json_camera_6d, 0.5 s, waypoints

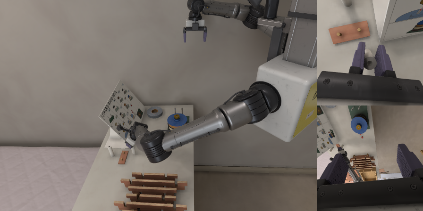R 197 -363 1160, 7 83 56, 99 0 -12, 94. L -166 227 1258, -37 57 73, 48 -56 68, 21. Base. Camera 987, -12 -80 -59
{"right": {"position": [0.197, -0.363, 1.160], "rotation": [0.104, -0.559, 0.822, 0.992, 0.002, -0.124], "gripper": 0.094}, "left": {"position": [-0.166, 0.227, 1.258], "rotation": [-0.797, -0.599, 0.072, 0.480, -0.558, 0.677], "gripper": 0.021}, "base": [0.000, 0.000, 0.000]}

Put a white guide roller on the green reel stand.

{"right": {"position": [0.197, -0.364, 1.160], "rotation": [0.104, -0.559, 0.822, 0.992, 0.002, -0.124], "gripper": 0.094}, "left": {"position": [-0.055, 0.079, 1.305], "rotation": [-0.607, -0.740, 0.289, 0.766, -0.448, 0.461], "gripper": 0.008}, "base": [0.000, 0.000, 0.000]}
